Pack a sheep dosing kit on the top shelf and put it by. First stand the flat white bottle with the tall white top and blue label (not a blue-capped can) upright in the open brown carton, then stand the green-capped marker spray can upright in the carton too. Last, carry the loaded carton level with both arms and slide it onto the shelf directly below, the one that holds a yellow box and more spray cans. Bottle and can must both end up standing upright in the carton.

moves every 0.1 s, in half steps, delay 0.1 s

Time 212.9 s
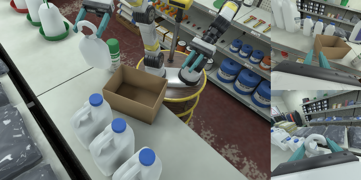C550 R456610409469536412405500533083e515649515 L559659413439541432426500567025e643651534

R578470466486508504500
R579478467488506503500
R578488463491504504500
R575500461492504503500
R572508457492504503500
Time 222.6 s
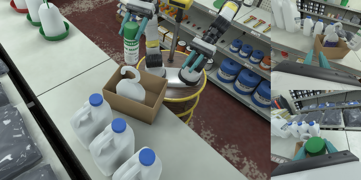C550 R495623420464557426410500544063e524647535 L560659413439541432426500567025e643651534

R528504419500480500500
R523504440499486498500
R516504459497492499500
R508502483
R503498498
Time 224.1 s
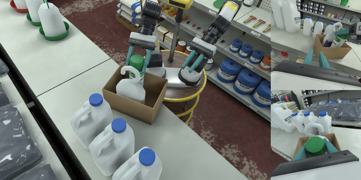C550 R501652402474556421405500531063e523647536 L560659413439541433426500567025e643651534

R502542506
R501530504502500499519
R501514502
R501502502
hold
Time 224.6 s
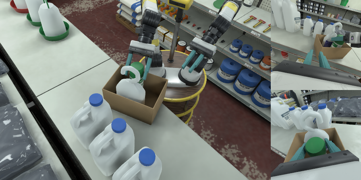C550 R501660402474556422405500531081e523648540 L560659413439541432426500567025e643651534

R501500504500500500500
R501500504
hold
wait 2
R509496525 L491500494502496499500
R517492551e497508543 L480500487505494497500
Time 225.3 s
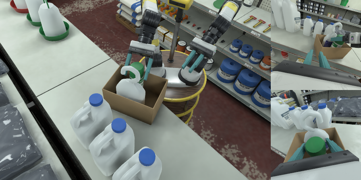C550 R501661402474556422405500531082e523648540 L560659413439541432426500567025e643651534

R521488575 L469498482506492494500
R523488586500500500460 L465500475507490493500
R516490583500500500460 L458502468510486493500
R503492570502500499460 L451502465512484492500
R481498544 L451502465509486492500
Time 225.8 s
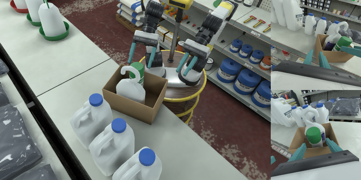C550 R506658420474556421405500531082e524651556 L551660407447549431420500560025e634648526

R460502519502500499465 L453500469508486495500
R439504502502504499500 L460500471508486495500
R424504490503508501500 L463500476507486496500
R423506481504514499500 L471500481505488497500
R432506477506516498500 L476500485505492497500
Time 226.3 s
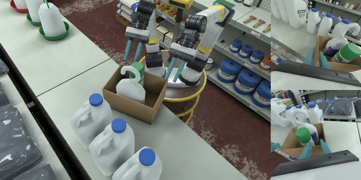C550 R493659425472558423406500534027e522652558 L539660398460558429413500549025e622647508

R449506481506514498500 L483500489503494498500
R465504487503510498500 L487498494502494499500
R483500497 L494496499
hold
hold
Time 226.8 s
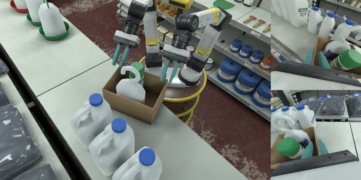C550 R481661420466561429410500543026e522650549 L534660394466561429410500543025e617648501

hold
L501500502
hold
hold
R504498502 L501498502
hold
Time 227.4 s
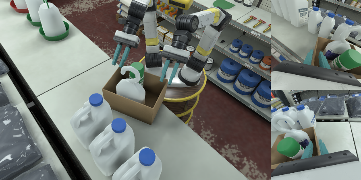C550 R481660420466561429410500543026e522650549 L534661394466561429410500543025e617648501

R503500501
hold
hold
R494510487 L493512486
R484524468 L485524467
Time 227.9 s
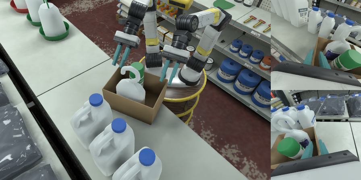C550 R481661419466561429410500543026e522650549 L534661394466561428410500543025e617648501

R477536450 L477538450
R475542447 L475542447
R475540452 L478540452
R481534460 L483534459
R486524471 L487526470
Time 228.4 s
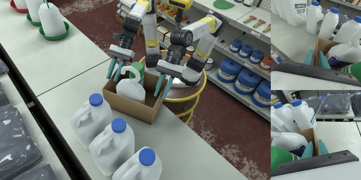C550 R475670407466561429410500543026e521648538 L528670381466561429410500543025e611650491

R492518481 L492518481
R497508492 L497508492
hold
hold
R503498501498500501474 L502498503500500500474
L501498502
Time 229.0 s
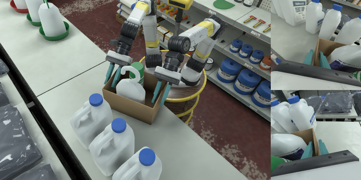C550 R472675402466561429410500543026e521648534 L525675376466561429410500543025e608651487

R501500502500500500500
L501500502
R502498503
hold
hold
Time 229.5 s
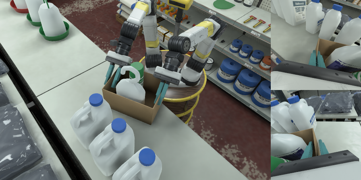C550 R472675401466561429410500543026e521648534 L525675376466561429410500543004e608652487

hold
hold
hold
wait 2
R515490512500502500500 L511492510500502500500
R530480524500504500500 L523482516500504500500
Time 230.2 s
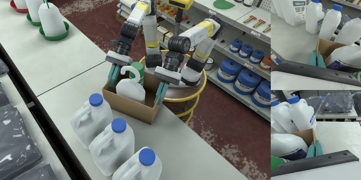C550 R472675402466561429410500543004e521648534 L525675376466561429410500543004e608652487

R550472539500508500500 L542474527500508500500
R565468551498510501500 L554468534498510501500
R578466564498512501500 L562470540498512501500
R585470571500514500500 L567470544500514500500
R590476572499516498500 L570476545500516500500
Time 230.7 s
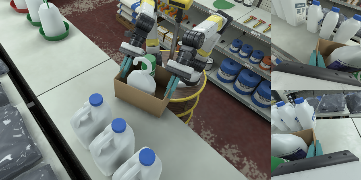C550 R487670414458561433415499552004e524649544 L538670383459561433415499552004e618649496

R589482571499516498500 L569482543499516498500
R588488569500516500500e512508533 L565488541500516500500
R584494567500516500500 L561492539500516500500
R580500560498516501500 L556500535500516500500
R572508555500516500500 L549508530500516500500
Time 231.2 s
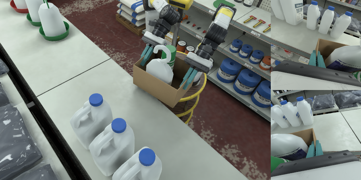C550 R510668432449561440424500565004e528651555 L555668394448561440424500565004e626647511

R565516548500516500500 L543518525500516500500
R559526543500516500500 L534526519499516498500
R549534535500516500500 L525534512502516499500
R539540527500514500500 L517540508502514499500
R528538517500510500500 L509538503502510499500
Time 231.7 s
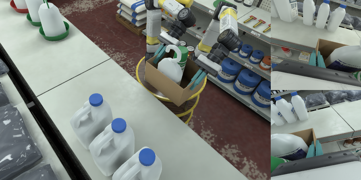C550 R526676443440561449435500576004e533651557 L565676398439561448435500576004e629647517

R519530514498508501500 L504532502502508499500
R510516508 L502518503
L502504503
L501496504501500497500
R501494504
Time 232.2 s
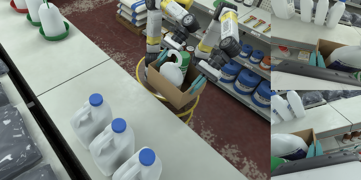C550 R529682445437561452439500579004e534651556 L565682398437561451439500579004e629647517

hold
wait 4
R504514507498504501500 L501516502501504497500
R511536510497508502500 L500538500501508497500
R514556507498510504500 L499560496502510499500
R517570508499510503500 L501574494503512498500
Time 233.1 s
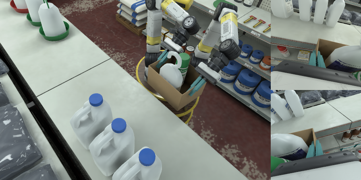C550 R531687445436561453441500581004e534650556 L565686397436560453441500581004e629647515

R518582510498512501500 L499584496502512496500
R517588511498510501500 L499588498502512496500
R515590509498510501500 L499590498502510496500
R512590507498508501500 L498592497502508496500
R508588504499506503500 L497592495502508496500
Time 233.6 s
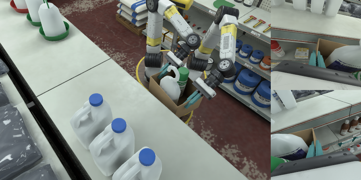C550 R535710446431561460450501587004e535648545 L564710395431560460450500587004e629648507

R504588502501506502500 L497592495502506496500
R498588497 L493592493502504496500
R488588493499502503500 L486590490502504496500
R481586489 L480586487502502496500
R472582483499498503500 L477584484502500496500
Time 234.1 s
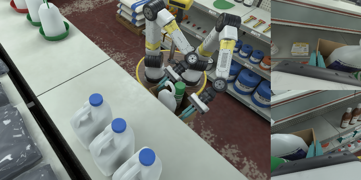C550 R535736445429561464454500589004e528647520 L562736393429560464455500589004e628651492

R460576476499496503500 L470580479502496496500
R451570470499494503500 L465574475502494496500
R444558465499492503500 L458560473502494496500
R437544462499492503500 L454546470502492496500
R429526458499490503500 L450530468503490498500
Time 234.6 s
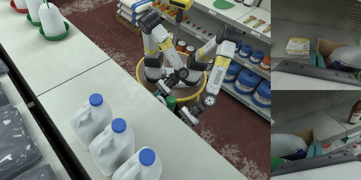C550 R524758437431561461451500587004e521652498 L553757385431561461451500587004e625658474

R423510452498488504500 L445514464502490499500e465522458
R417498447498488504500 L440500460502488499500e460520464
R412490443498488504500 L437494458502488499500e459520467
R412492443498488504500 L435496456502488499500e457526464
R418500444498490504500 L437504458502490499500e455530460
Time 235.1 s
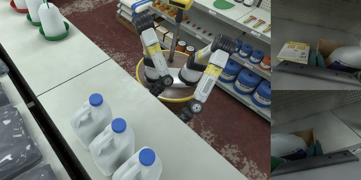C550 R503763422436562454442500581004e513653499 L537762374436561454442500581004e617664463

R428504449498492504500 L442510459e456534459
R438504457 L449508462500496500500e463534462
R450498464 L458504468e466530470
R457496471 L465500473e462524479
R466496477 L472500480e459516489
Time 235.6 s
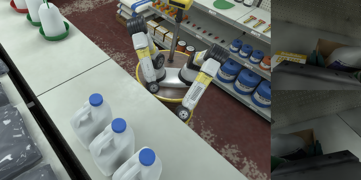C550 R485765408438561450438500578004e505657496 L522765362438561451438500578004e608672453

R473500484500498500522 L480502487500498500522e463510495
R486500493 L489502495
hold
hold
R499500503
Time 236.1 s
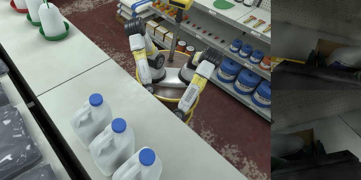C550 R480765404438561450437500578025e502658494 L517765358438561450437500578024e602674452

hold
R501498502
hold
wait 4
R504498502
L502498503
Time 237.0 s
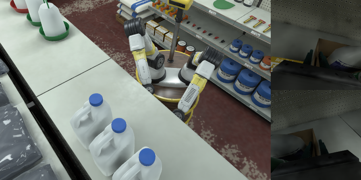C550 R479765404438561450437500578026e502658494 L517765358439561450437500578026e602674452

hold
R501498502
hold
R503496505 L505498504
R517486515 L517488515
R534472526 L533474529
R550458539 L552458543
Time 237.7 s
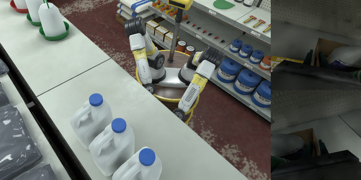C550 R481764405438561450437500578026e504657496 L518764359439561450437500578026e603673453

R562452550 L562452550
R567446554 L568448556
R567446554 L566448557
R564448554 L566450553
R559452550 L559454550
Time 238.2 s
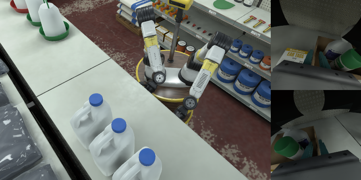C550 R497752418438560449437500577026e519649512 L534751372439561450437500578026e615660469

R547462539 L548464540
R533474529 L534474530
R519486514 L517486515
hold
R499498503
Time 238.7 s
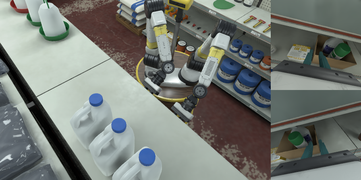C550 R508743427438561450437500578026e530646527 L545743381438561450437500578026e620653482

hold
L501498504
hold
hold
R498500501
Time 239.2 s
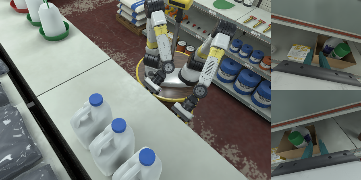C550 R508743427438561450437500578026e530646527 L545743381438561450437500578026e620653482

hold
hold
hold
hold
hold
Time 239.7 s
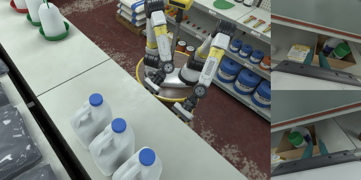C550 R508743427438561450437500578026e530646527 L545743381438561450437500578026e620653482

hold
hold
hold
hold
hold
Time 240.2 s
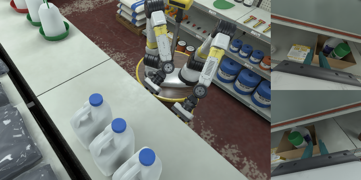C550 R508743427438561450437500578026e530646527 L545743381438561450437500578026e620653482

done
